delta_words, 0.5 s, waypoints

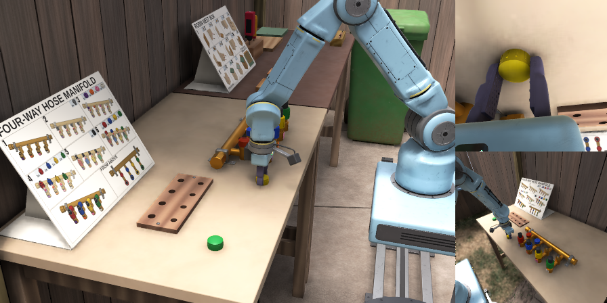R 85 645 1161, -1 100 0, -31 0 -95, 33. Camera 662, 0 44 90, 100 0 0

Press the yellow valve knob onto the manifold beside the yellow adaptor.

R up 36 away 3 tipaway 0 close 10
